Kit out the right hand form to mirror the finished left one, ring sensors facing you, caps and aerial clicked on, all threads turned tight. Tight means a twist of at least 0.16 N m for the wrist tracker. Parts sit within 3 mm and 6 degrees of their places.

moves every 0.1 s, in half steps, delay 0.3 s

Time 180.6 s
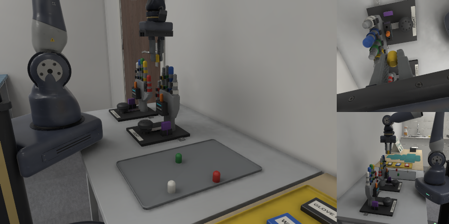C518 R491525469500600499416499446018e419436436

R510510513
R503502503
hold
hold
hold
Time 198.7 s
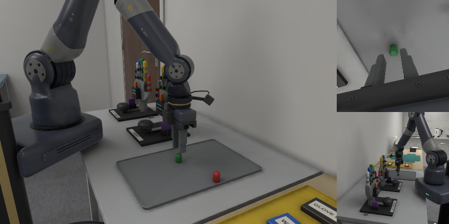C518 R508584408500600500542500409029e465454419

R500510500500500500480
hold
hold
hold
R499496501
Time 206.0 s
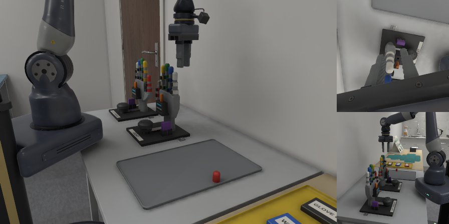C518 R514529446499600500447500415029e436439436

R537552418499440499500
R537556415499440499500
R532558416499444499500
R531560418499450499500
R528564418500458500500
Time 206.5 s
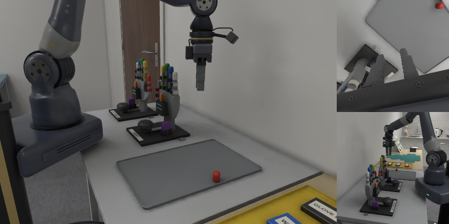C518 R524541425500600500496500400029e450444430

R525566421500466500500
R521568422499480499500
R515570425
R506576426
R497578435
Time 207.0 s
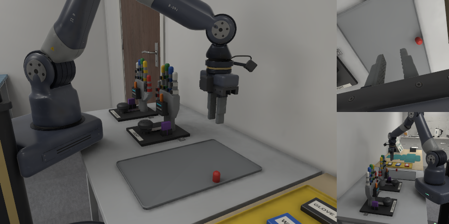C518 R533560401500600501541501409029e465454419

R487566453
R482548473
R483530486
R492512494
R497502500
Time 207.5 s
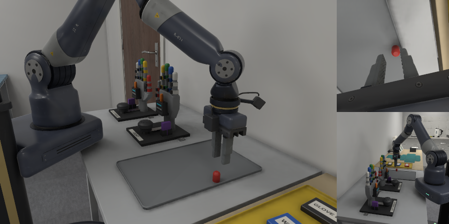C518 R533579384500600500542500409029e474465408

hold
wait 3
R497498503
hold
hold
hold
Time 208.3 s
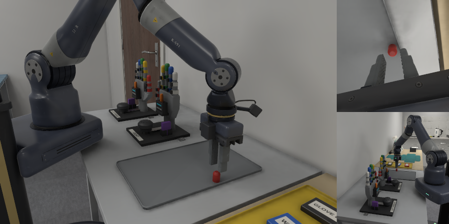C518 R532582383500600500542500409029e475466406

R499514501500498500500
R499530501
R499536501
R500534500
R499522501
R499508501500500500480
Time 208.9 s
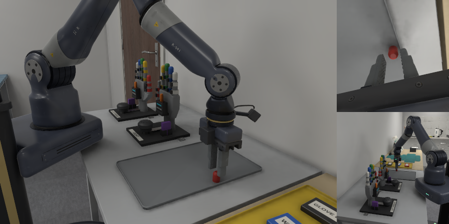C518 R531585383500600500542500409029e476468406

hold
hold
hold
R499496501
R497484503
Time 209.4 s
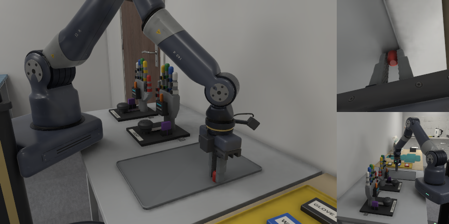C518 R531591383500600500542500409018e478471405

R493468510
R476450533
R456436555
R448434567
R446438574
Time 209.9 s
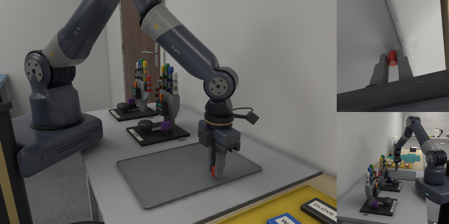C518 R530586385500600500542500409018e477469406

R445442578500502500500
R445444578500506500500
R444446579501518501500
R446450579501530501500
R448450581501538501500
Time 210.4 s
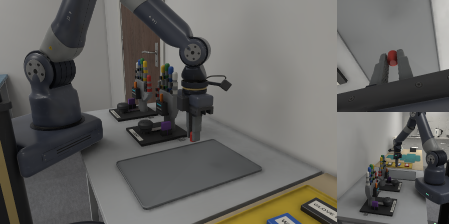C518 R516569404501600499541499409018e462452418

R448452584501542501500
R449454582501546501500
R449454585501552501500
R452456588501554501500
R454456589501556501500
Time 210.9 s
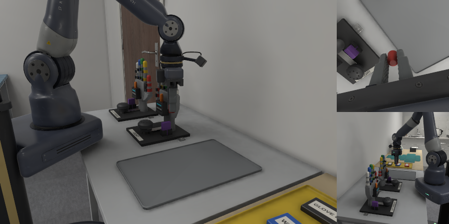C518 R503557423500600499515499401018e442441429

R456458589501556501500
R458460593501558501500
R463464596501556501500
R468468600500554500500
R478474602501550501500
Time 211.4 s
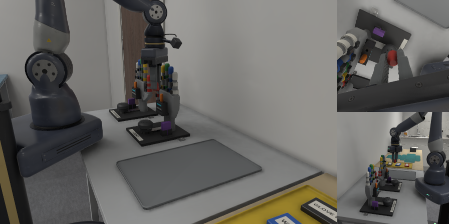C518 R489545449500600499460499408018e424437435

R489482605501548501500
R510496603501544501500
R528512596503538500500
R540522571501530499500
R541524541501520499500
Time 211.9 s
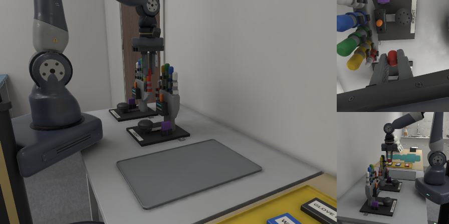C518 R482538476500600499423499437018e420436438

R530516518500510500500
R516508507500504500500
hold
hold
hold
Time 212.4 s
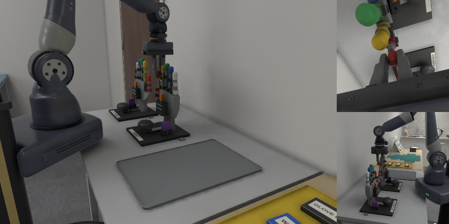C518 R491542489499600499411499454018e433439448

hold
hold
R501500499
hold
R500500497
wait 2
R501508499
R501518499
R501526499
R499530499
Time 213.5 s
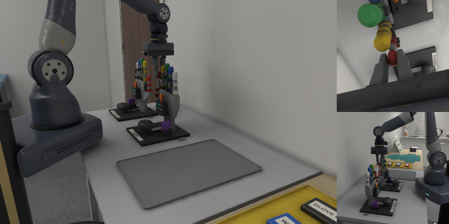C518 R491543489500600499411500454018e434440448

R499532499
R499530499
R500524500
R500528500
hold
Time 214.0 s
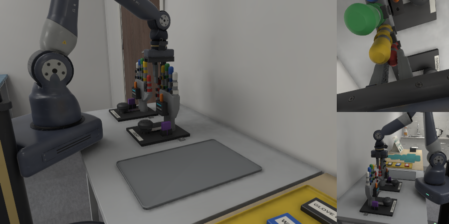C518 R491550489500600499411499454018e437441450

hold
R500524500
hold
hold
R500508500
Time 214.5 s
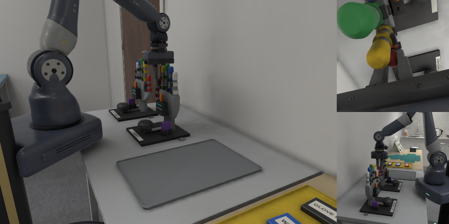C518 R491551489500600500411500454018e437441451

R500496500
R500494500
hold
hold
R500496500
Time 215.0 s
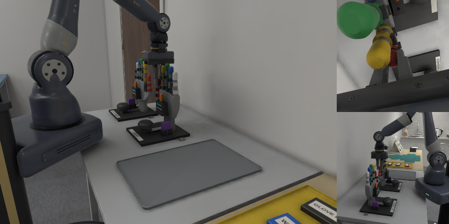C518 R491551489500600500411500454018e437441451

R500498500501500501510
R500500500501500501507
hold
hold
R500496497
R500476497
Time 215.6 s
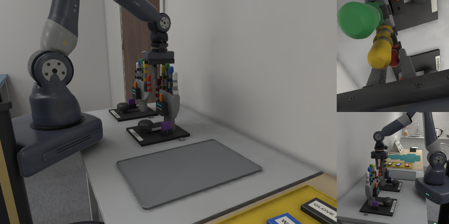C518 R492551489499600500411500454025e437441451

R497450500
R487424499
R472408494500500500540
R441432486500500500540
R412468475500500500540
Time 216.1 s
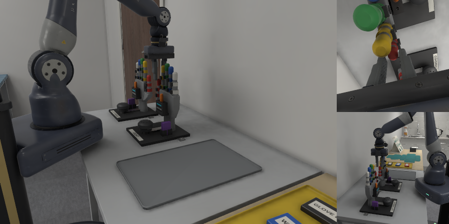C518 R491545489499600500411499454025e435440449

R400498462500500500537
R399514451
R405522442
R414520439
R431514448
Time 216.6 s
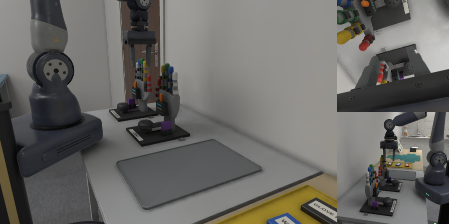C518 R471533482500600500411500454056e416436436

R448508459
R470504476
R489502489
hold
R500500500
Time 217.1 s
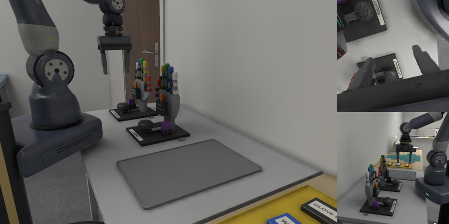C518 R452537469500600501411500454071e398437421

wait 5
R501500501
hold
hold
hold
hold
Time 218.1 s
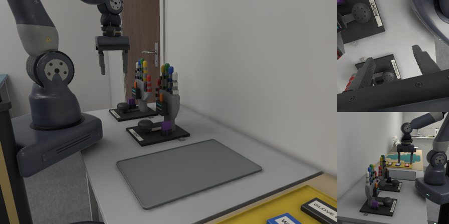C518 R451537469500600500411500454071e397438419

hold
hold
hold
hold
hold
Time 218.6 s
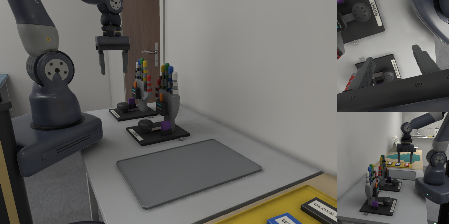C518 R451537469500600500411500454071e397438419

hold
hold
hold
hold
hold
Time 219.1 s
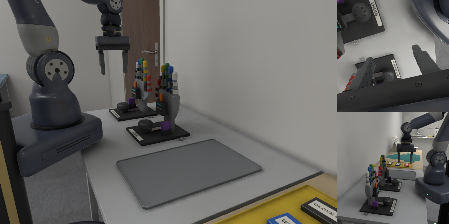C518 R451537469500600500411500454071e397438419

done
